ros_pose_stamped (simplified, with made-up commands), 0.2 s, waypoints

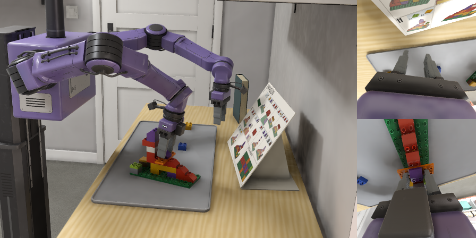R 448 -76 98, -19 6 -98, -27 -96 0, 42. L 606 268 112, 0 0 -100, -28 -96 0, 42. Base. Camera 688 -1427 655, -14 94 -31, 99 15 3
right_pose: {position: {x: 0.4480, y: -0.0765, z: 0.0976}, orientation: {x: -0.985, y: 0.138, z: 0.098, w: 0.015}}
right_gripper: {position: 0.0424}
left_pose: {position: {x: 0.6059, y: 0.2684, z: 0.1119}, orientation: {x: -0.990, y: 0.144, z: 0.002, w: 0.002}}
left_gripper: {position: 0.0422}
base: {forward: 0.0000, left: 0.0000, turn_left: 0.000}

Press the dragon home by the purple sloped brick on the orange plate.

right_pose: {position: {x: 0.4482, y: -0.0765, z: 0.0978}, orientation: {x: -0.985, y: 0.138, z: 0.098, w: 0.015}}
right_gripper: {position: 0.0024}
left_pose: {position: {x: 0.6059, y: 0.2685, z: 0.1119}, orientation: {x: -0.990, y: 0.144, z: 0.002, w: 0.001}}
